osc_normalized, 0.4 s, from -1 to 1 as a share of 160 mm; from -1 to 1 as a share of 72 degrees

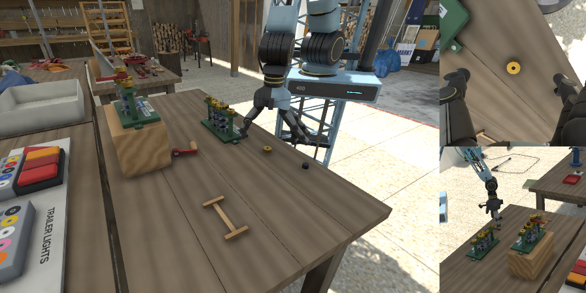R 492 -129 64, 0 0 -100, -11 99 0, 150, tips 0 -88 176, 30 125 157, 0 85 178, -30 122 160. Base. Camera 1179 -36 436, -79 -31 -52, -36 93 -2

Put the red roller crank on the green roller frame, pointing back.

[0.112, -0.453, 0.117, 0.000, 0.000, 0.000, -0.59, 0.000, 0.072, 0.005, 0.000, 0.000, 0.000, 0.000, -0.086, 0.002, 0.000, 0.000, 0.000, 0.000, 0.000, 0.000]
